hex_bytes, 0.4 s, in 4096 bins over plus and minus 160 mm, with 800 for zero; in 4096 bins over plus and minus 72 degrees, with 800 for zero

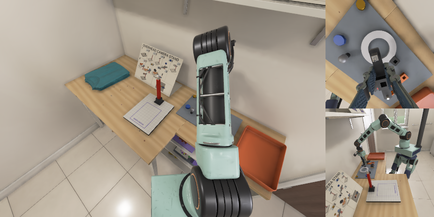R 325 634 567, 4 99 -10, 94 0 35, 23. Base. Camera 753, 0 78 63, 100 0 0

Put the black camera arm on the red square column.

B9A4CE5CF7A98034AEFFF800800800
